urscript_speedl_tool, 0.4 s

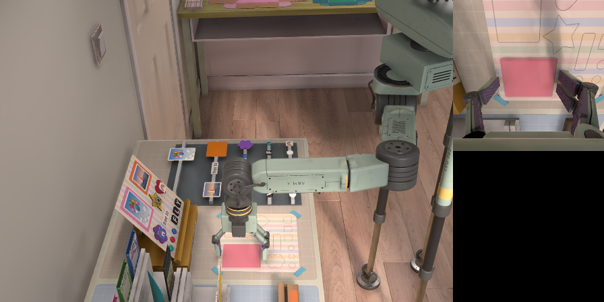R -20 1018 941, 0 100 0, 100 0 -6, 102. Base. Camera 1031, -3 60 80, 100 6 0

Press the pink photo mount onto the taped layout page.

speedl(in_tool([0.000, 0.000, -0.020, 0.00, 0.00, 0.00]), a=5)
rq_move(123)
set_base([0.000, 0.000, 0.000])
